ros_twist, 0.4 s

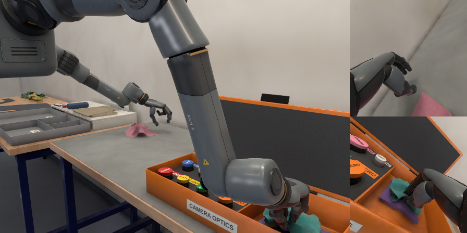R 394 -649 49, 34 -1 -94, 94 -1 34, 0, tips 14 32 124, 24 48 124, 6 49 124, -14 43 56. L 747 179 67, 20 -15 -97, -78 57 -25, 42, tips 17 -17 123, 26 -76 124, 6 -76 124, -13 -40 67. Camera -159 -885 397, 67 71 -21, 73 -68 0

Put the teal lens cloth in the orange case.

right_twist: {linear: {x: -0.004, y: -0.001, z: -0.005}, angular: {x: -0.01, y: 0.09, z: 0.00}}
right_gripper: {position: 0.023}
right_thumb: {thumb_x: -0.005, thumb_y: -0.076, thumb_z: 0.015}
right_index: {index_x: 0.007, index_y: 0.071, index_z: 0.012}
right_middle: {middle_x: 0.000, middle_y: 0.069, middle_z: 0.011}
right_ring: {ring_x: 0.000, ring_y: -0.003, ring_z: 0.021}
left_twist: {linear: {x: 0.000, y: 0.000, z: 0.000}, angular: {x: 0.00, y: 0.00, z: 0.00}}
left_gripper: {position: 0.042}
left_thumb: {thumb_x: 0.000, thumb_y: 0.000, thumb_z: 0.000}
left_index: {index_x: 0.000, index_y: 0.000, index_z: 0.000}
left_middle: {middle_x: 0.000, middle_y: 0.000, middle_z: 0.000}
left_ring: {ring_x: 0.000, ring_y: 0.000, ring_z: 0.000}
